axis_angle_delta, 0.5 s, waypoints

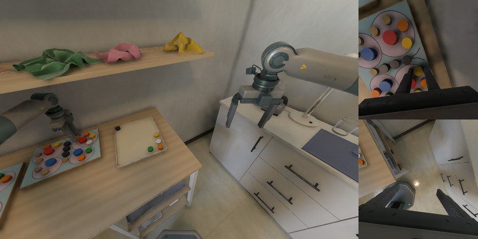R 515 -270 240, 0 0 -100, 0 -100 0, 128. L 612 630 32, 0 0 -100, 94 33 0, 36. Base. Camera 140 2 585, 76 1 -65, 1 -100 0

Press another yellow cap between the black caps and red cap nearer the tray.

right position: 0.0 -0.1 0.0; rotation: 0.99 -0.10 -0.04 0.1
left position: 0.0 -0.2 2.0; rotation: 0.26 -0.74 0.62 0.3
base: 0.0 0.0 0.0
